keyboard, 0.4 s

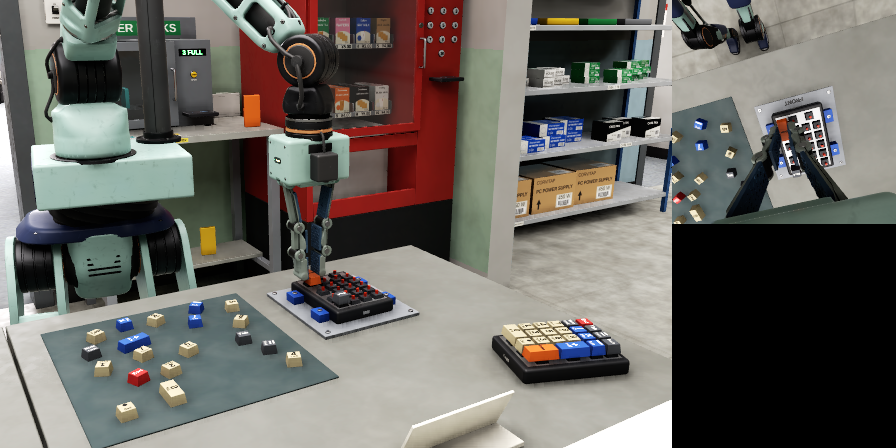R -36 329 920, 0 100 1, 85 0 52, 14. Camera 385, 0 28 96, 100 0 0

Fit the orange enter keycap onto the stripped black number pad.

> f11 x9
